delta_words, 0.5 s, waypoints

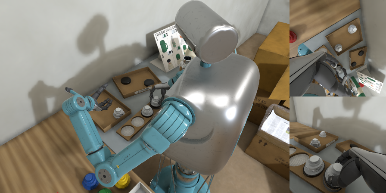R 59 887 878, -31 88 -35, -78 -3 62, 43, tips 17 17 124, 21 74 125, 3 76 125. L -187 660 699, 51 0 86, 1 -100 0, 86, tips 15 4 124, 21 -97 125, 4 -97 126. Base. Camera 1796, -1 70 72, 100 1 0

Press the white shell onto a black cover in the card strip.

R down 14 near 1 tipaway 0 close 15t500518496i499490498m501494498 L right 0t500500500i500500500m500499500 B500500500
